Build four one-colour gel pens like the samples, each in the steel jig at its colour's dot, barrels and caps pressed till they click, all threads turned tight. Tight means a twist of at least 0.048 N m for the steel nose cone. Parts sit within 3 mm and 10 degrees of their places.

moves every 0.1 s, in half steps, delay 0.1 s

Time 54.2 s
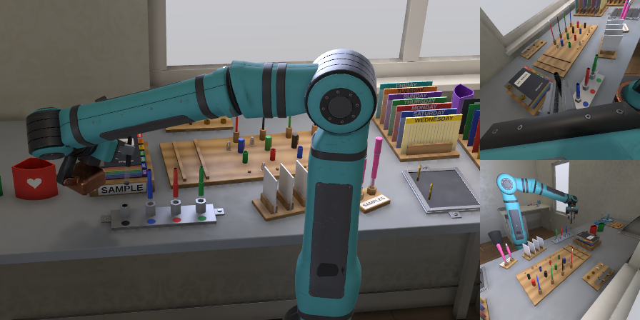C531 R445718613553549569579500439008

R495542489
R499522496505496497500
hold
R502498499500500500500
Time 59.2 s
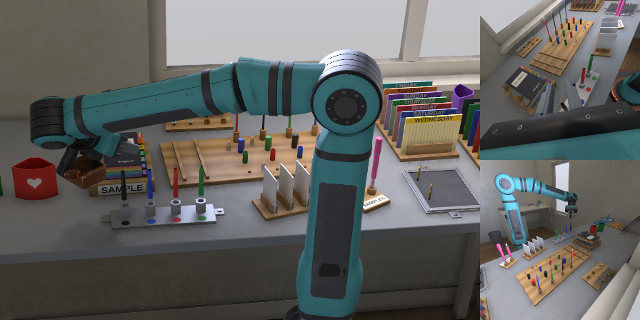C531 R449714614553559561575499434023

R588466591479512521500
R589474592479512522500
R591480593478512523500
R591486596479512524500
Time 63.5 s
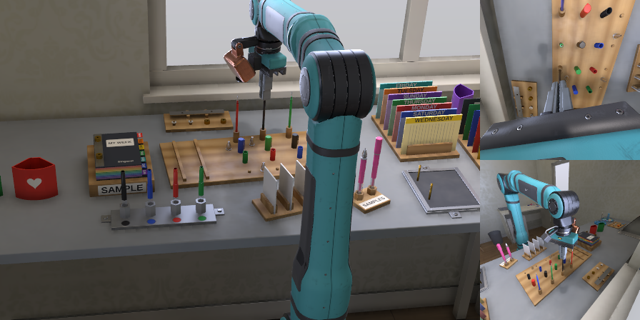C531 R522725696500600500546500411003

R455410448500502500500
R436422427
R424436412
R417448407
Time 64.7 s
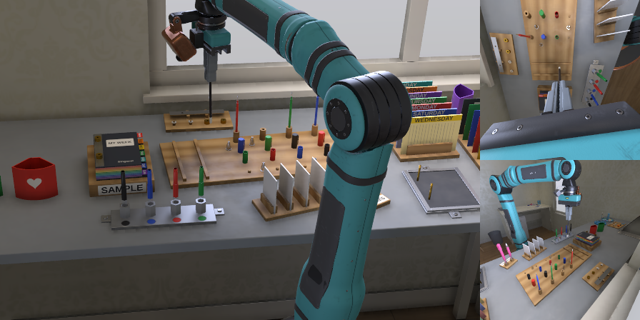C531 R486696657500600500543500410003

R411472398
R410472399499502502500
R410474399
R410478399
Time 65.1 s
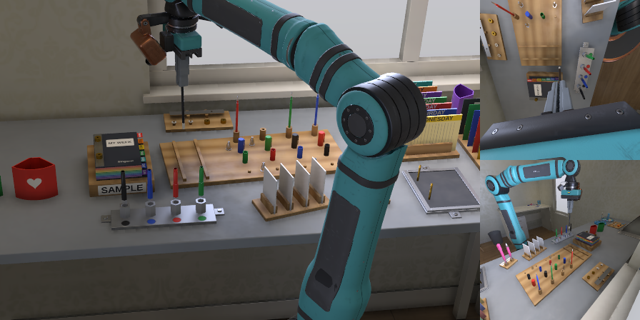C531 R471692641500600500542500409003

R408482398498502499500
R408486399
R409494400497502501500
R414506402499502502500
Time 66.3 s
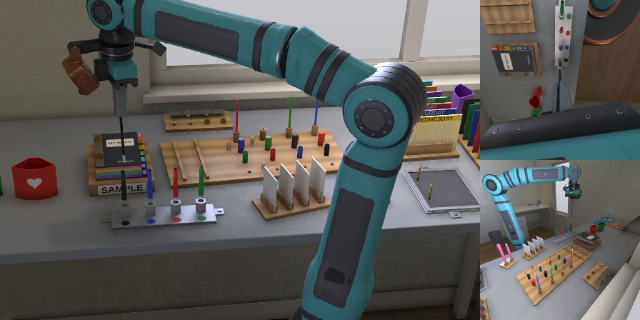C531 R443694610500600500540500408003

R501498498499500502500
R501500498498500505500
R501508498
R501520498
R502526496499500502500
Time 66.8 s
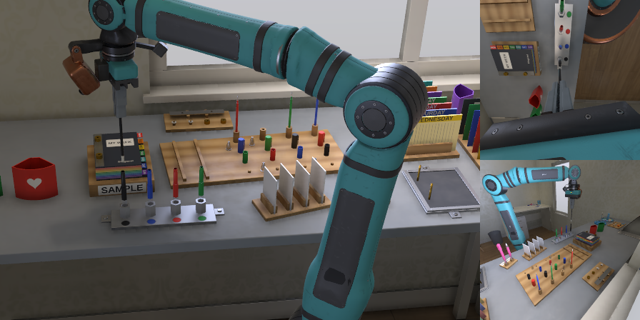C531 R443695610498600499540500408003

R502524496
R502516496
R502510496
R501508498
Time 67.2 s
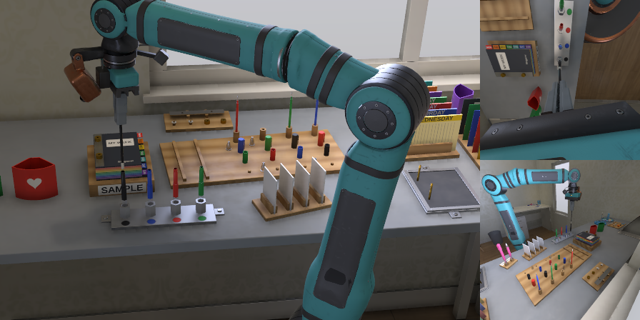C531 R443699610497600498540499408003

R501508498
R501508498
hold
hold
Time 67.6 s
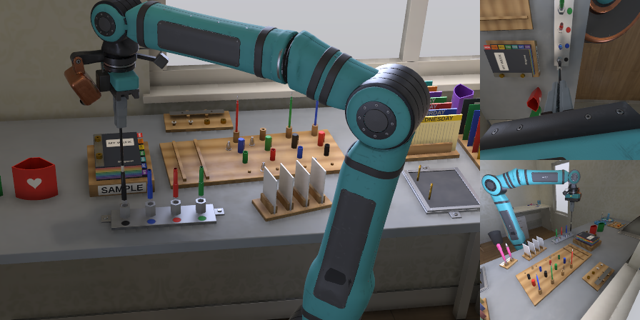C531 R443701610497600498540499408003

hold
hold
R503512497
R503528497
R501552498
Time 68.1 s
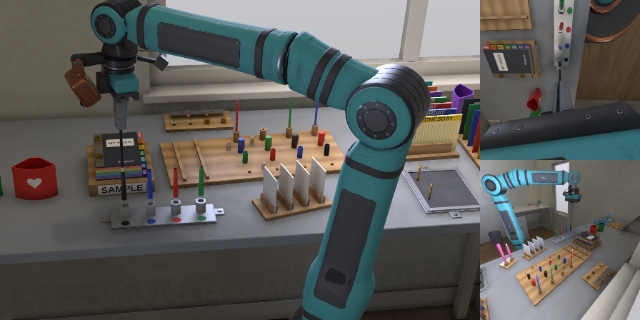C531 R443702610497600498540499408003

R501570498
R501582498
R502584496
R502576496
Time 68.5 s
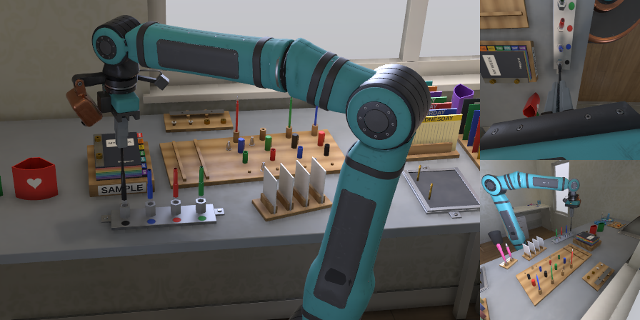C531 R443714610498600498540499408003

R502564496
R501550498
R501536498
R501524498
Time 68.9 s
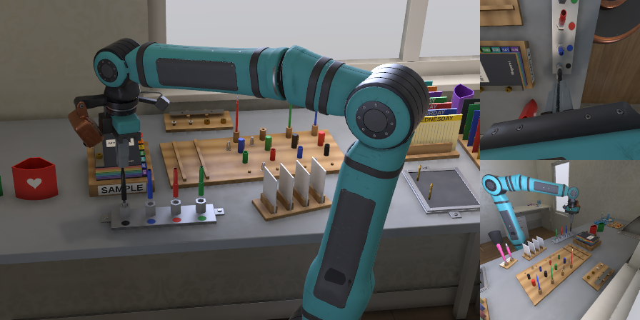C531 R443725610497600498540499408003

R501514498
hold
hold
hold
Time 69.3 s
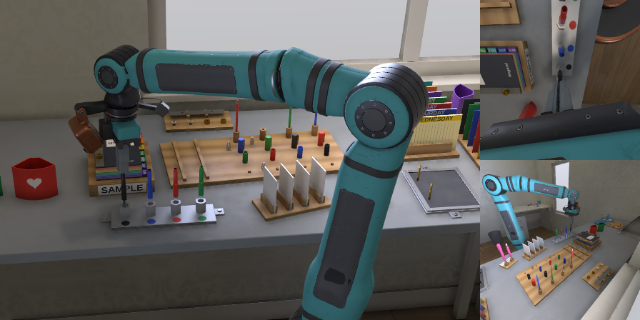C531 R443728610497600498540499408003

R502498496500500500518
hold
hold
R503498499
hold
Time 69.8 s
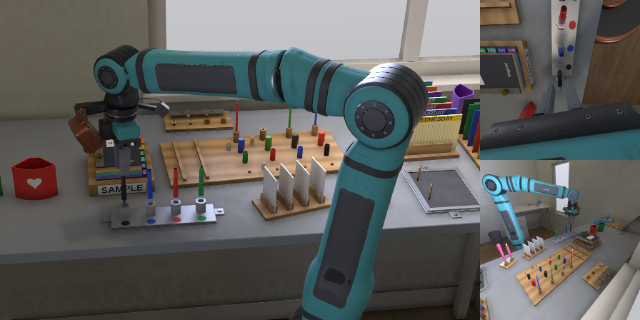C531 R443728610498600498540499408021

hold
hold
hold
R504472500
R512450507500500500503
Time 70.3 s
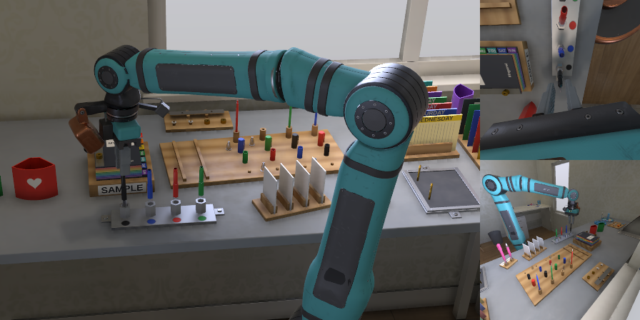C531 R443728610498600498540499408021

R539438530
R570444555
R594454574
R606464583503498499500
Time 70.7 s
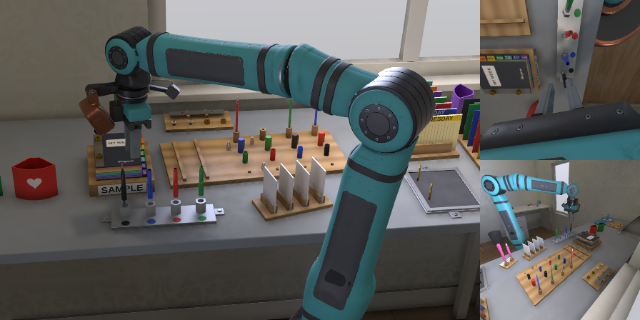C531 R448720614497600498540499408024

R611472586
R612476588
R611480589501498498500
R611484589
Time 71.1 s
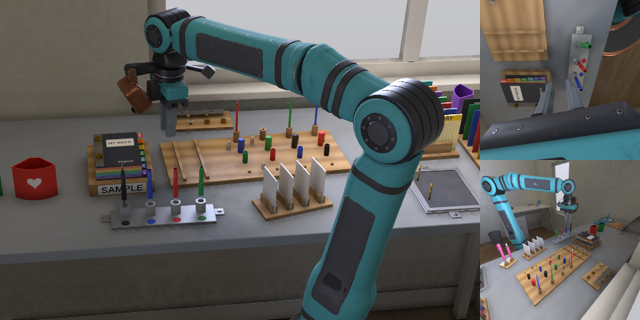C531 R468714631497600498541500409024

R613486590502498496500
R613486589
R612488591503498497500
R613490589
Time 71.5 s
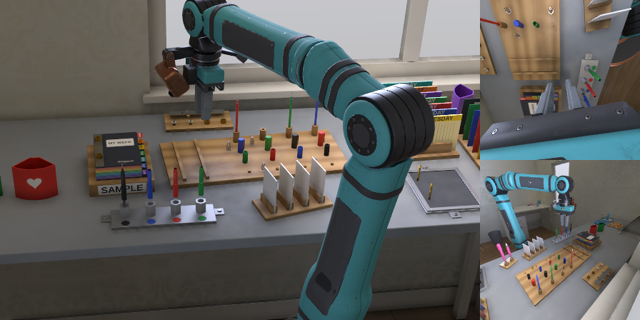C531 R487712646498600498542499409024

R613492590
R613494590501498498500
R612494592
R612496590502498496500
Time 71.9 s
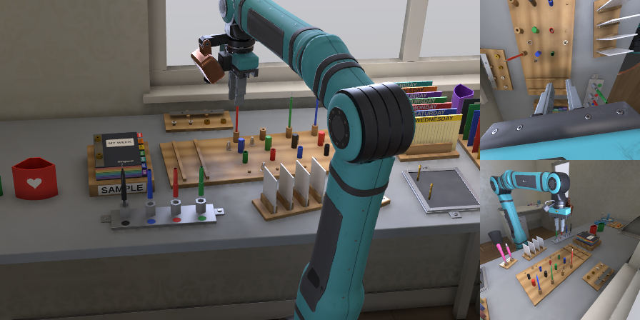C531 R505710661498600499543500410024

R612498591502498496500
R614500590
R614502590
R614504591504498497500
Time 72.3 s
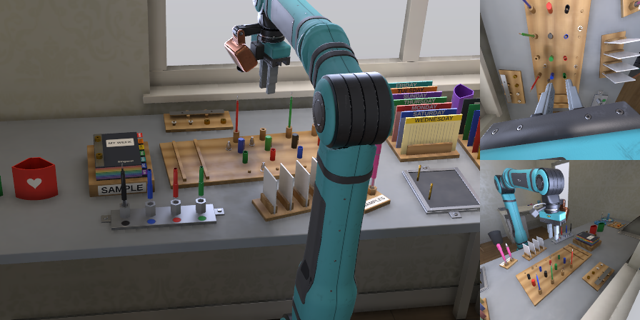C531 R524710677498600499544500410024

R614506591
R612510590
R611518591501498498500
R605526586
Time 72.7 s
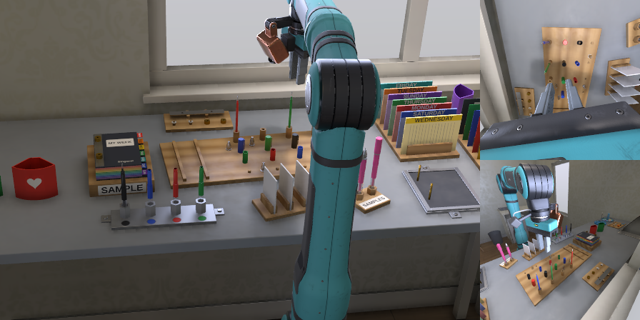C531 R543711692499600500544501410024

R581540565501498498500
R554548540
R527538518
hold
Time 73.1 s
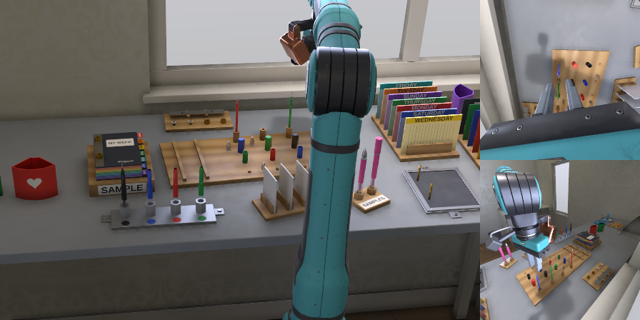C531 R556718702499600500545500411024

R502508501
hold
hold
hold
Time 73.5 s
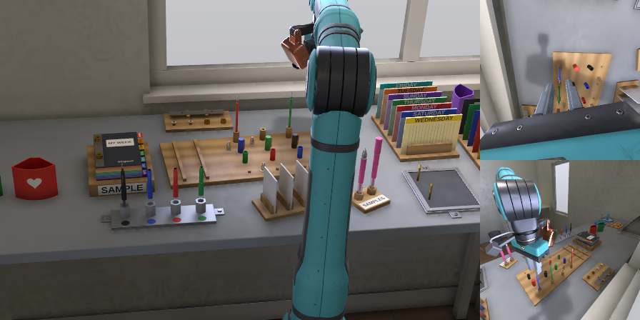C531 R556720703499600500545500411024

hold
R500518500
R500536500
R500542500
R501534498
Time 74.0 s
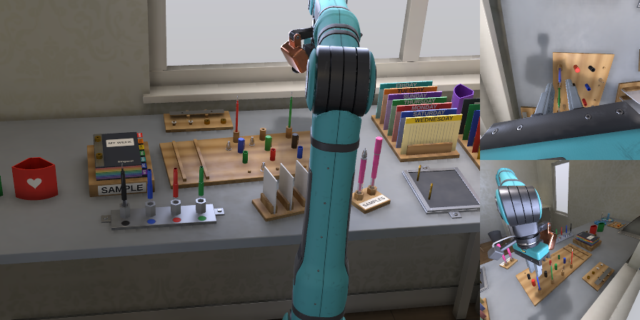C531 R556724703499600500545500411024

R501520498
R501510498
R501504498
hold
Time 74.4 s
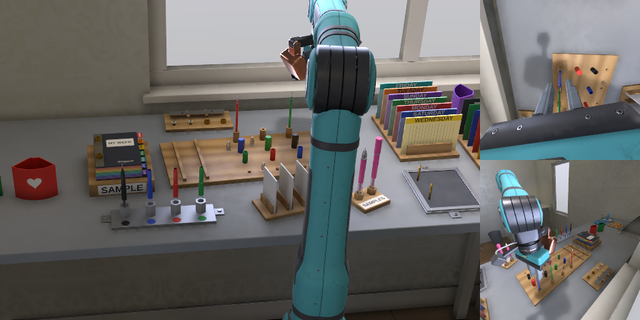C531 R556728703499600500545500411024

R499500497
R499498497500500500477
hold
hold
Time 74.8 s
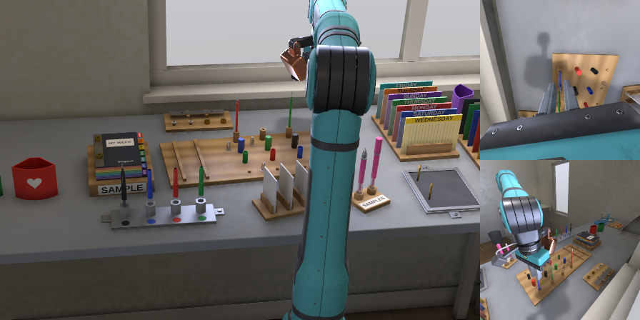C531 R556728703499600500545500411005

hold
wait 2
R501472498
R497446496
R486418484
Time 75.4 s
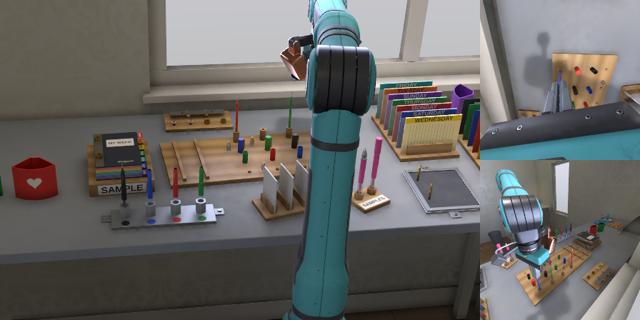C531 R556726703499600500545500411003

R467406468
R442412446
R423426427500502500500
R409442413
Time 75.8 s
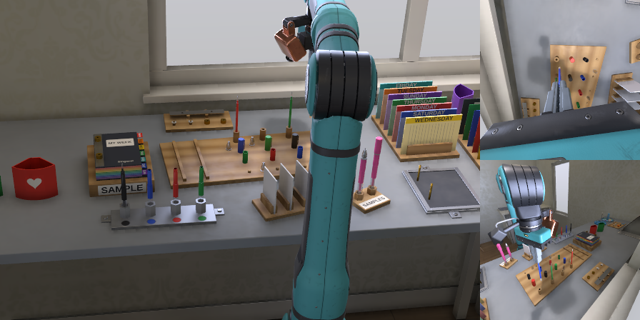C531 R550712698500600500545500411003

R405450409
R403456407499502502500
R401460406
R399462406499502502500
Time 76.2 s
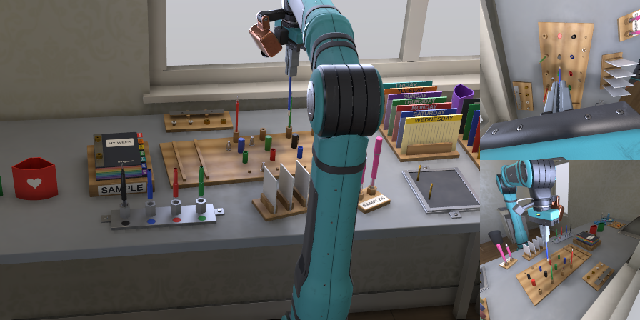C531 R534704683500600500544500410003

R400466404
R400468404499502502500
R400468405
R399470405499502502500
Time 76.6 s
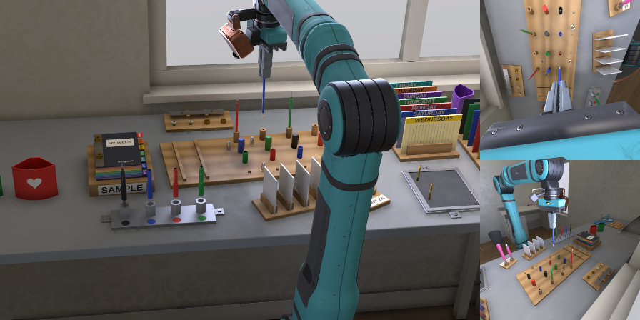C531 R517698667500600500543500410003

R399470405499502502500
R400472404
R397474403499502502500
R397476403
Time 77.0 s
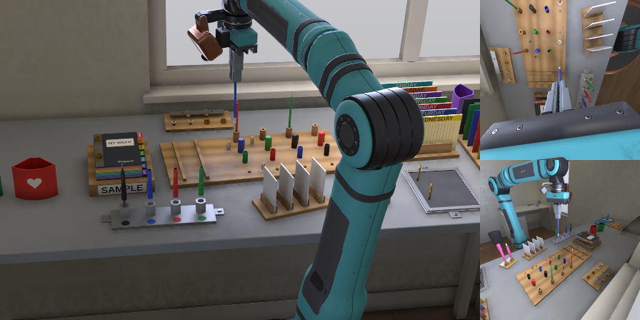C531 R500693651500600501542500409003

R398478402499502502500
R398480402
R397482402
R397486403497502501500
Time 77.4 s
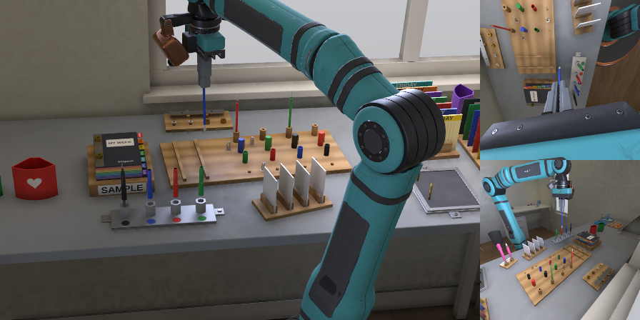C531 R483690635500600501541501409003

R397488403
R397496403
R401506408498502504500
R423526427
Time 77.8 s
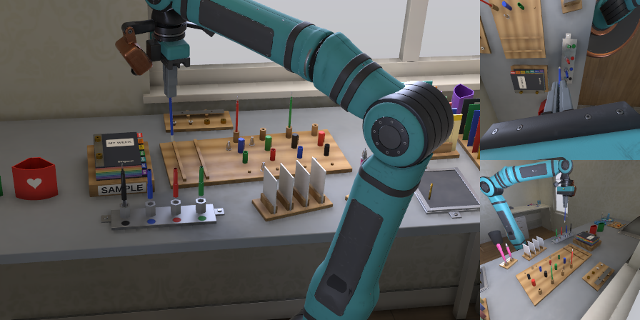C531 R466688619500600500540500409003

R451540452
R475536476
hold
hold
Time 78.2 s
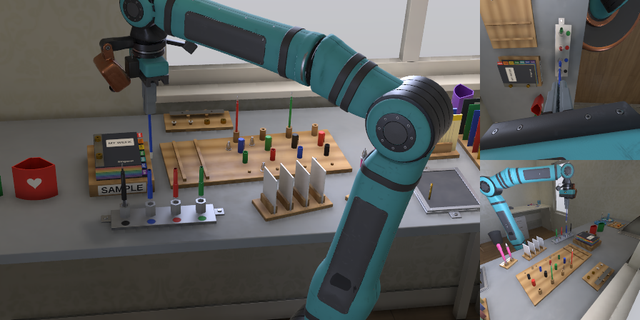C531 R458694612499600500540500408003

hold
hold
R497500497
R497504497
R497514497
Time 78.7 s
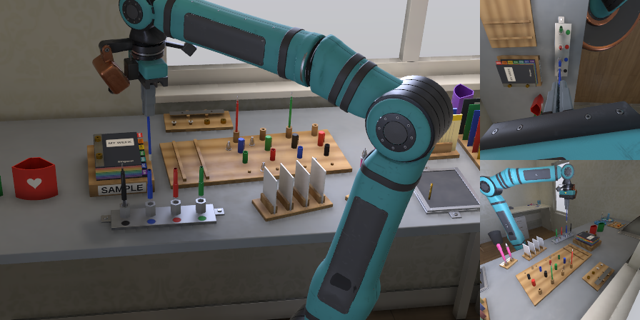C531 R457694612499600500540500408003

R499524497
R500524496
R500520496
R502514496
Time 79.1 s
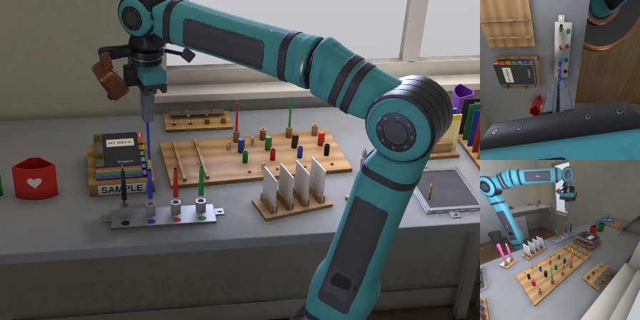C531 R457698612499600500540500408003

R501510498
R501508498
R501508498
hold
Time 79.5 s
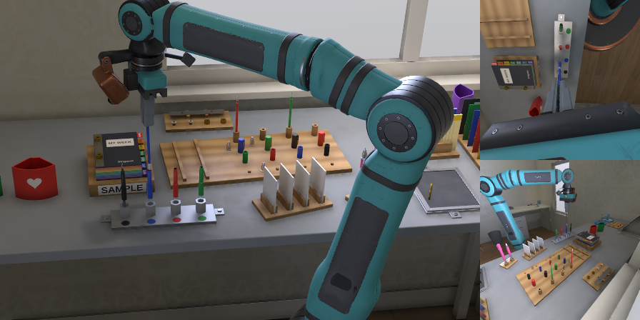C531 R457700612499600500540500408003

hold
hold
hold
R499514497
R499530497
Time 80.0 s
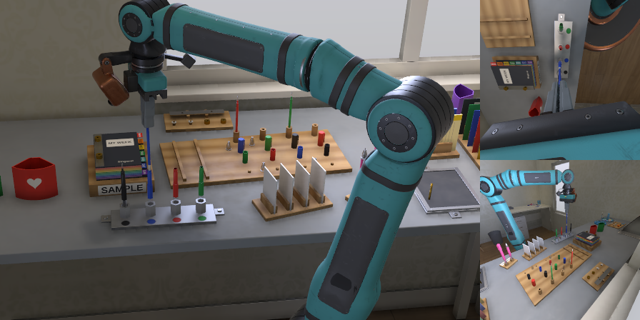C531 R457701612499600500540500408003

R499554497
R501570498
R502582496
R502584496
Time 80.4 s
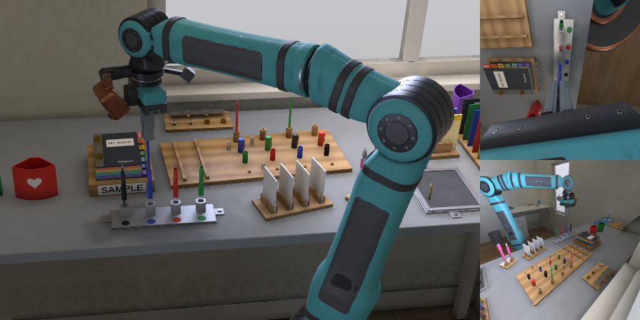C531 R457710612499600500540500408003

R499576497
R499564497
R501550498
R502536496
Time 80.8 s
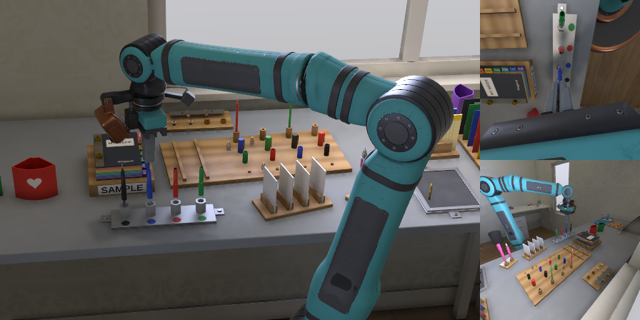C531 R456723612499600500540500408003

R501524498
R501514498
hold
hold
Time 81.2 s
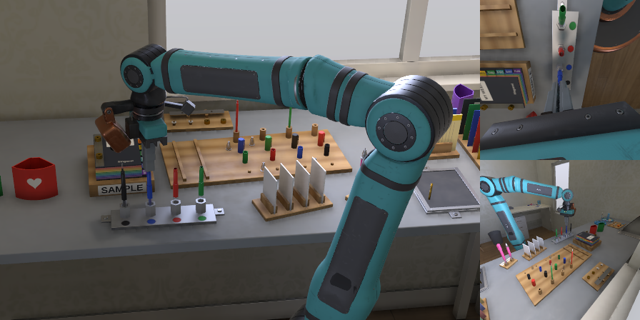C531 R457728612499600500540500408003

hold
R501498498500500500518
hold
hold
